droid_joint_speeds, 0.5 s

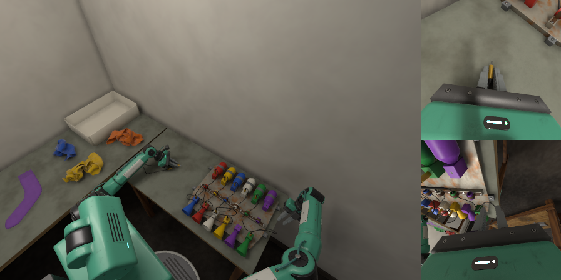R joints 96 28 -125 48 -45 97 -1, 681 -309 105, -48 21 -85, 15 -94 -31, 22. L joints 3 38 8 102 71 -74 135, 568 399 2, 49 -51 -70, -72 -69 0, 13. Torso joints 624. Base. Camera 154 -285 1145, 48 44 -76, 69 -73 1

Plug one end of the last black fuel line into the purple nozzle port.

[0.00, 0.00, 0.00, 0.00, 0.00, 0.00, 0.00, 0.80, 0.02, 0.02, 0.01, 0.06, 0.01, -0.04, 0.07, 1.00, 0.000, 0.000, 0.000, 0.000]
